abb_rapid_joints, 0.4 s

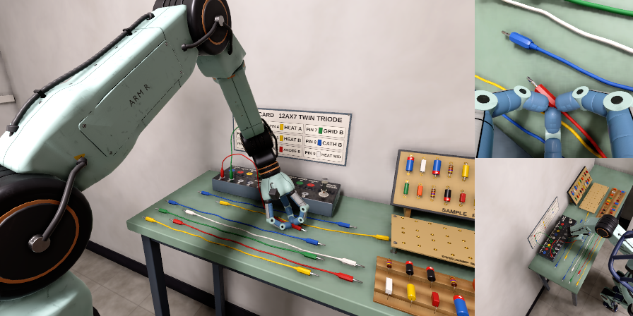R joints -7 40 96 -42 47 -52, 500 -48 5, 1 -47 -88, -3 88 -47, 7, tips 0 -15 131, 10 5 133, -8 3 133. Torso joints 231. Base. Camera -66 -344 428, 71 61 -34, 64 -76 -3
MoveAbsJ [-7.5,39.9,95.8,-42.2,46.6,-51.7], vmax, fine, tool0;
g_MoveTo 7.4;
Set_thumb [0.0,-15.1,130.9];
Set_index [10.2,4.9,133.0];
Set_middle [-8.0,3.3,133.0];
Set_torso [231.3];
Set_base [0.0,0.0,0.0];

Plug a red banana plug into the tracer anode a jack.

MoveAbsJ [-7.3,40.2,95.8,-42.2,46.3,-51.7], vmax, fine, tool0;
g_MoveTo 0.0;
Set_thumb [0.0,-5.2,126.8];
Set_index [-6.4,-3.0,121.0];
Set_middle [6.0,-3.7,121.0];
